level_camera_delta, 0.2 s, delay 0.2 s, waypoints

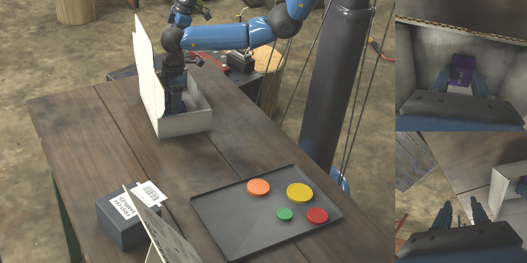R -68 790 1499, -30 95 -9, 29 0 -96, 44. L -52 875 1260, 0 100 0, 30 0 -95, 49. Base. Camera 904, 2 62 79, 100 -3 0

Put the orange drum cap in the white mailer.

R500500500 L500503499500500501510
